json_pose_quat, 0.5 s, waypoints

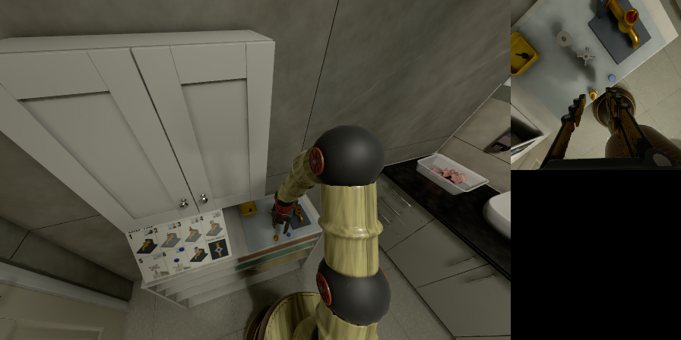R 477 55 131, 4 -4 -100, -35 -94 2, 42. Camera 58 192 963, 71 -1 -70, -2 -100 0
{"arm": {"position": [0.477, 0.055, 0.131], "rotation": [0.014, 0.984, -0.175, 0.025], "gripper": 0.042}}

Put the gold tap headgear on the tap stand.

{"arm": {"position": [0.464, 0.068, 0.115], "rotation": [0.001, 0.987, -0.163, -0.003]}}
